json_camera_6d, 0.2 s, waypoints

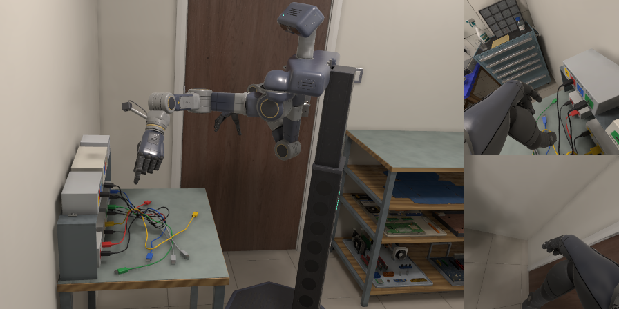R -20 -112 2238, -8 93 36, -95 -18 26, 96, tips 15 -12 123, 21 106 124, 4 106 125, -13 107 122, -28 104 102. L -288 60 1422, -37 88 28, -19 -37 91, 42, tips 15 -8 124, 15 -87 126, 6 -44 75, -10 -41 66, -22 -39 59. Base. Camera 834, 8 -93 -36
{"right": {"position": [-0.020, -0.112, 2.238], "rotation": [-0.302, 0.319, -0.898, -0.950, -0.177, 0.257], "gripper": 0.096, "thumb": [0.015, -0.012, 0.123], "index": [0.021, 0.106, 0.124], "middle": [0.004, 0.106, 0.125], "ring": [-0.013, 0.107, 0.122], "little": [-0.028, 0.104, 0.102]}, "left": {"position": [-0.288, 0.060, 1.422], "rotation": [-0.908, -0.286, -0.306, -0.191, -0.368, 0.910], "gripper": 0.042, "thumb": [0.015, -0.008, 0.124], "index": [0.015, -0.087, 0.126], "middle": [0.006, -0.044, 0.075], "ring": [-0.010, -0.041, 0.066], "little": [-0.022, -0.039, 0.059]}, "base": [0.000, 0.000, 0.000]}

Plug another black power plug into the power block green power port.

{"right": {"position": [-0.020, -0.111, 2.238], "rotation": [-0.302, 0.320, -0.898, -0.950, -0.176, 0.257], "gripper": 0.096, "thumb": [0.015, -0.012, 0.123], "index": [0.021, 0.106, 0.124], "middle": [0.004, 0.106, 0.125], "ring": [-0.013, 0.107, 0.122], "little": [-0.028, 0.104, 0.102]}, "left": {"position": [-0.295, 0.063, 1.422], "rotation": [-0.838, -0.414, -0.356, -0.205, -0.368, 0.907], "gripper": 0.025, "thumb": [0.015, -0.021, 0.124], "index": [0.015, -0.076, 0.126], "middle": [0.006, -0.043, 0.075], "ring": [-0.010, -0.040, 0.065], "little": [-0.021, -0.039, 0.059]}, "base": [0.000, 0.000, 0.000]}
